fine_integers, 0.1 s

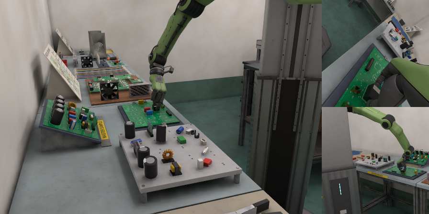R -24 -561 -6, 11 -26 -96, 88 47 -3, 14, tips 15 28 124, 16 69 125, 6 45 63, -10 43 55. Base. Camera 1171 -284 414, -92 -20 -33, -20 98 -2
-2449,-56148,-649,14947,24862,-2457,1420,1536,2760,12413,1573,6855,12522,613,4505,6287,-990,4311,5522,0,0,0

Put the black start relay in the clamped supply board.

-2539,-56123,-770,14957,24842,-2489,58,1696,4641,11829,1823,4847,11916,616,4430,6365,-985,4229,5581,0,0,1
